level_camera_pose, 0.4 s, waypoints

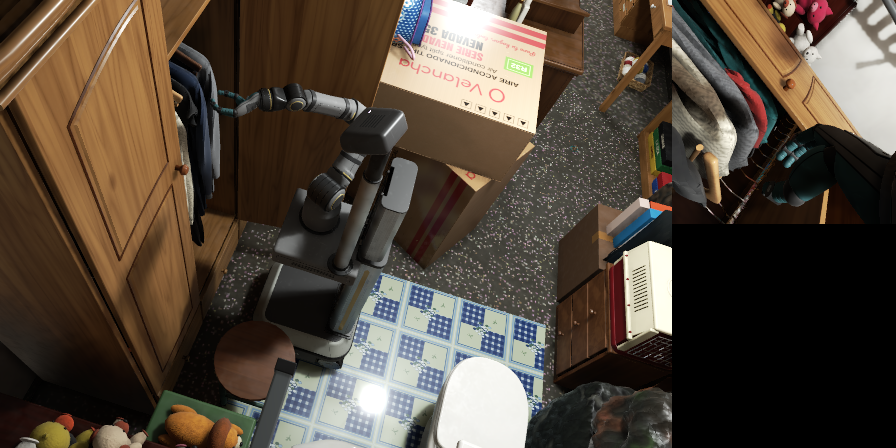R -154 1125 1095, -94 -6 35, -35 4 -94, 30, tips 13 18 105, 18 61 105, 4 61 105. Camera 2543, 14 84 53, 99 -16 0
R461781524406494535465504406030t500500500i500500500m500500500

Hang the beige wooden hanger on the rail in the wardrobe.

done
